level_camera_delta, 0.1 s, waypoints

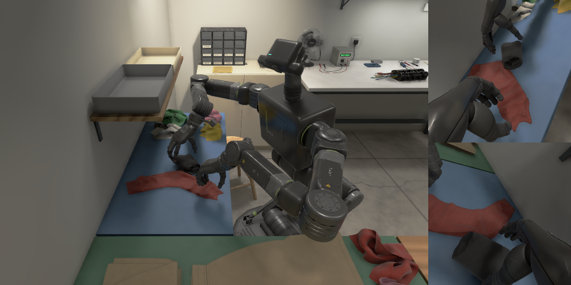R -128 676 935, -2 100 -1, -81 -2 -59, 94, tips 15 -8 124, 21 101 125, 4 102 125, -13 102 122, -28 101 104. L -5 673 752, -2 100 1, 86 2 -52, 42, tips 15 -18 124, 21 -75 125, 4 -75 125, -12 -76 122, -28 -78 109. Base. Camera 1538, 0 55 84, 100 0 0

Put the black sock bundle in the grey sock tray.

R499516497500500500499t500500500i500500500m500500500r500499500l500500501 L500500500500500500501t500500500i500501500m500499500r500499500l500500500 B500500500
